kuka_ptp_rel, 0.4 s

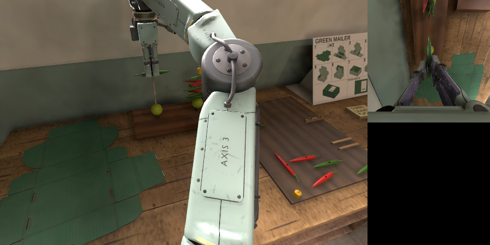R joints 10 119 -87 53 -68 109 112, 792 203 1100, 0 0 -100, -90 -43 0, 12. Torso joints 619. Base. Camera 240 12 1357, 75 11 -65, 15 -99 0

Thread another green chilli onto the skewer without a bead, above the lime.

PTP_REL {A1 1.70, A2 -1.71, A3 -0.24, A4 3.80, A5 -0.03, A6 -2.09, A7 1.53}
GRIP(8.7)
